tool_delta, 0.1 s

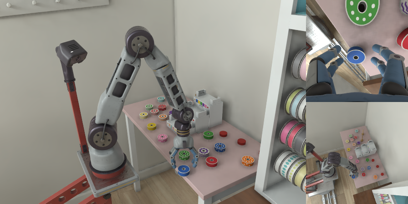R 97 817 997, 0 99 -15, 100 0 0, 76, tips 18 -46 147, 18 45 147, -18 45 147, -18 -46 147. Base. Camera 856, -3 44 90, 100 6 0

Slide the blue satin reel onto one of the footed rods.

R501500506500500500501i500500500m500500500r500500500 B500500500
